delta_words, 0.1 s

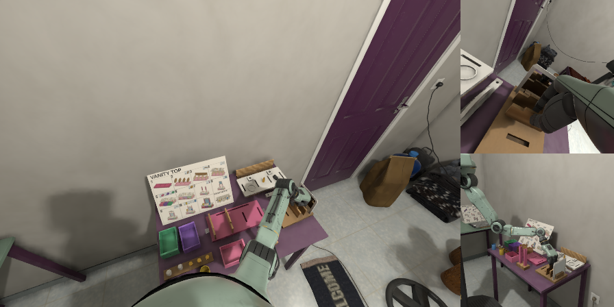R 359 870 516, 1 100 1, 96 -1 27, 0, tips 19 45 149, 22 67 151, 8 53 83, -13 49 74. Base. Head -23 43. Camera 955, 0 69 73, 100 0 0

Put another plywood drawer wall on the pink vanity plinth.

R up 13t501510497i502489497m500500496r500501497 B500500500 E500500
